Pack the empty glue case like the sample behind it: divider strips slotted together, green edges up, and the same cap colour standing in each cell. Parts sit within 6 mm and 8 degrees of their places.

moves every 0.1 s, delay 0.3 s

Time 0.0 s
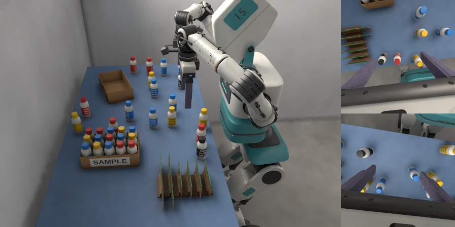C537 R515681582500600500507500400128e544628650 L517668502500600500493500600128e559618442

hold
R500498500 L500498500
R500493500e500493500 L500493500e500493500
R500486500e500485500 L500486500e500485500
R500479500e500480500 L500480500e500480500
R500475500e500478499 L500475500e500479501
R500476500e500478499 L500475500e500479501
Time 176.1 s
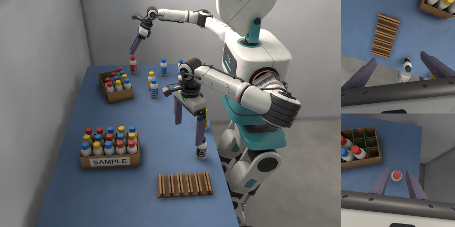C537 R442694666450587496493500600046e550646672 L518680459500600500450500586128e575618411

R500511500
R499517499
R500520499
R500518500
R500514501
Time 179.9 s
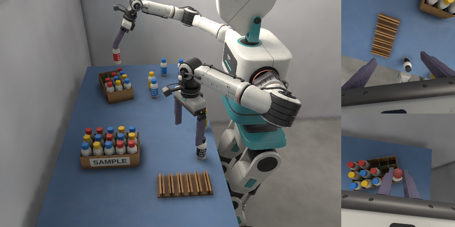C537 R423674638450587497493500600026e527637655 L518680459500600500450500586128e575617411

R500519500
R501514500
R500513500
R500518500
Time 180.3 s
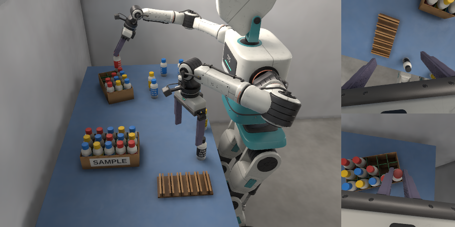C537 R423686638450587496493500600026e529642657 L518680459500600500450500586128e575617411

R500524500
R501527500
R501526500
R500519500
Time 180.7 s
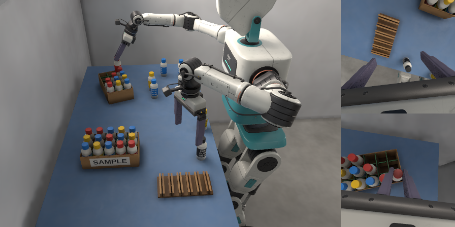C537 R423693638450587497493500600026e529645657 L518680459500600500450500586128e575617411

R500512500500500500510
R500506500500500500507
hold
hold
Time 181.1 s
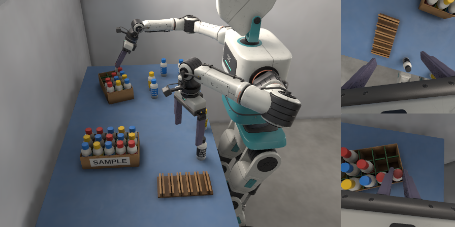C537 R423703638450587496493500600026e530649658 L518680459500600500450500586128e575617411

hold
hold
hold
hold
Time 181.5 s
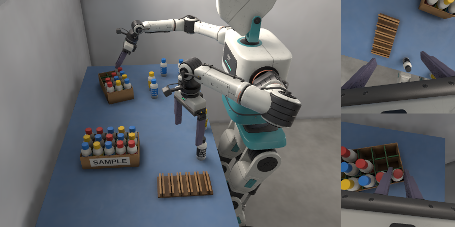C537 R423704638450587496493500600033e530649658 L518680459500600500450500586128e575617411

R500491499e499493500
R501480499
R508468497
R517464493500500500513
R531474487
R543488481
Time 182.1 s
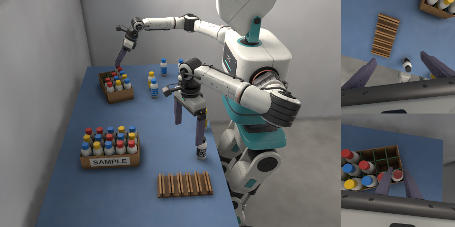C537 R424698638450587496493500600033e530647658 L518680459500600500450500586128e575617411

R548497480
R550501479
R550503478
R550505478
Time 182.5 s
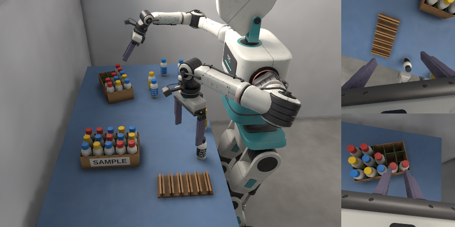C537 R439689631449586497493500600045e538644664 L518680459500600500450500586128e575617411

R548507479
R544509481
R532511486
R520512491
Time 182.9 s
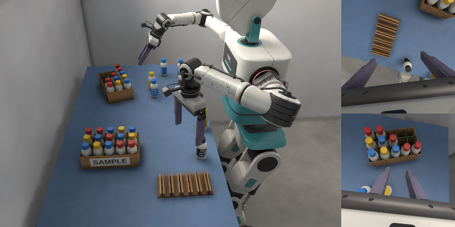C537 R461690622449586497494500600046e550644671 L518680459500600500450500586128e575617411

R509508496
hold
hold
R500506499
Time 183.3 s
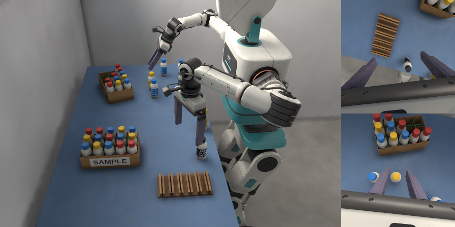C537 R473694617449586497493500600046e557645674 L518680459500600500450500586128e575617411

R501512499
R501518500
R500521501
R500518500
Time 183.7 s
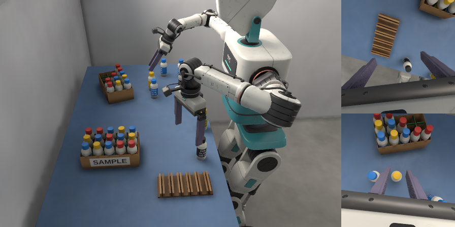C537 R473696616450586497493500600046e557645674 L518680459500600500450500586128e575617411

R501514500
R501508500
R500502500
hold
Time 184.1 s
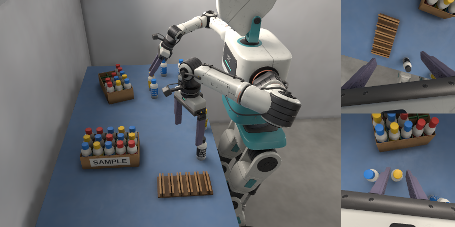C537 R473704617450587496493500600046e558647674 L518680459500600500450500586128e575617411

R500499500500500500460
R500499500500500500460
R500500500500500500460
R500500500500500500466
hold
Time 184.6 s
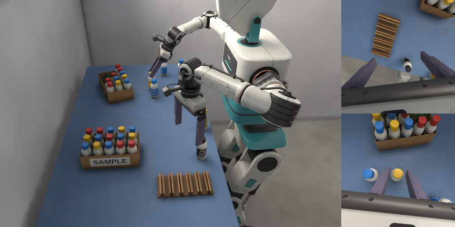C537 R473705617450587497493500600044e558647675 L518680459500600500450500586128e575617411

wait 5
R499492500
R499482500
R496469501e497491499 Le500500500
R493460502
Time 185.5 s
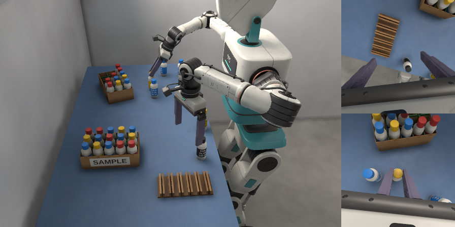C537 R473705617450587497493500600026e558647675 L518680459500600500450500586128e575617411

R487455503
R480456505
R471462508
R464469510
